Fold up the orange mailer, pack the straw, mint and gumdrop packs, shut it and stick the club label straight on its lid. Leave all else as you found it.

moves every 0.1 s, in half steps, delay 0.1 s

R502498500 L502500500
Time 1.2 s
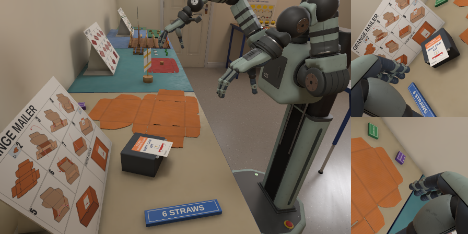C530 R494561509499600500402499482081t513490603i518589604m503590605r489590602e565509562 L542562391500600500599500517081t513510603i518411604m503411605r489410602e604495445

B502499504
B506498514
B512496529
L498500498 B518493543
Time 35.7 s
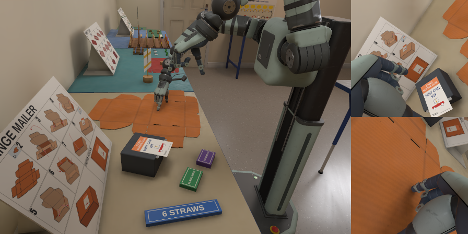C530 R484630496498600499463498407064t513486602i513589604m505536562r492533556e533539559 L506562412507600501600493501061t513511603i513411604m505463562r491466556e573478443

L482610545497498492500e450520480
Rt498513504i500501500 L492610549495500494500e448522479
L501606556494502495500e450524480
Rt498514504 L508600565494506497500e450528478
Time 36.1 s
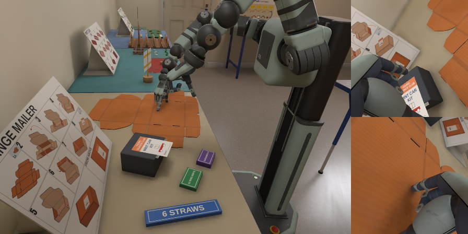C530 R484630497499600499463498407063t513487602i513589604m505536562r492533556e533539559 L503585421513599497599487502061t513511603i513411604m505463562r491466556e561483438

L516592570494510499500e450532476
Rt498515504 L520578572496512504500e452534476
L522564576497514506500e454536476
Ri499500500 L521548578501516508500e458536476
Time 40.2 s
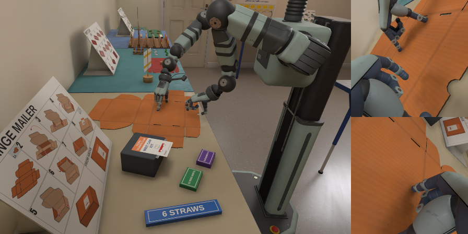C530 R485630497499600499463499407061t513489603i513589604m505536562r492533556e533539559 L525627475488599503595512471035t513493593i513427596m505463562r491466556e532524448

L512530505i500504496e484554495
L508534503t500493499i500506500m500500499r500500498e488550497
R504522504 L502538500t500501500i500499500m500500499r500500499
L498528500t500501500i500500499m500500501
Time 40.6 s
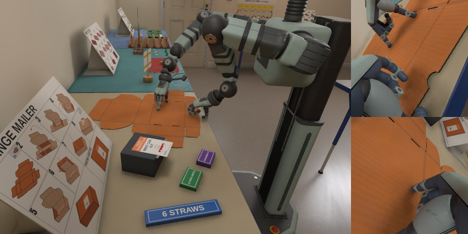C530 R485629497499600499463499407060t512490603i512589604m505536562r492533556e533539559 L527633476488599504595512471027t512487591i513432593m505463561r491466555e529533448

Lr500500501
Rt498518503 L498522496t501504500
Ri501496501
Lt502505501
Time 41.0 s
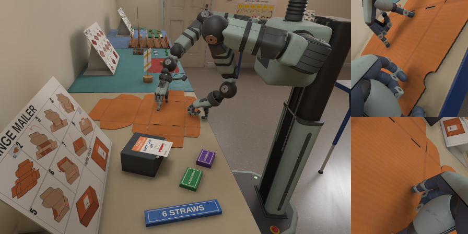C530 R485629497499600499463499407060t512490603i512588604m505536562r492533556e533539559 L527633476489599503595511471026t511487590i513432592m505463563r491466555e529533447

L496516496502500502500t503506501
L496508496t503507501
Ri501497501 L490506495t503507501
Rt498518504 L482508496
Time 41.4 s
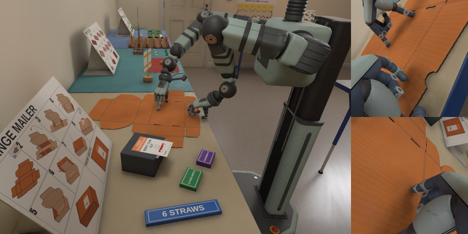C530 R485629497499600499463499407060t512489603i513588604m505536562r492533556e533539559 L526633476489599503595512471029t513489591i513432592m505463563r491466555e529532446

L476508496t502506500
L474510498t501503500
L478506498t500501500
Ri501498501 L486502497t500499500
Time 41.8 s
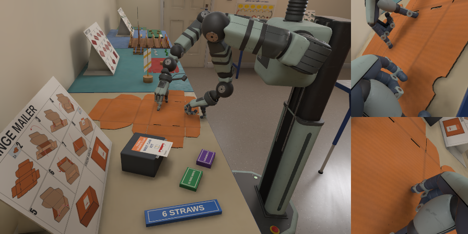C530 R485629497498600499463498407060t512490603i513588604m505536562r492533556e533539559 L523632476489599504595511471034t515494591i513432592m505463563r491466555e529530443

Rt499516504 L492492497t499498500
L492482499t498497499
L492472499t498496499
Rt498515503i501497501 L490468501t498495498
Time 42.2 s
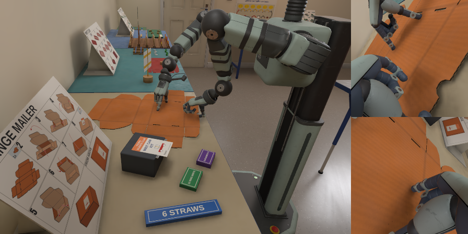C530 R484630497499600499463499407060t513490603i513589604m505536562r492533556e533539559 L521629476488599504595512471032t514492591i513432592m505463563r491466555e529527442

L488468501
L486468499t500499500
Rt498515503 L482470498
Rt498515503i501498500 L478474500
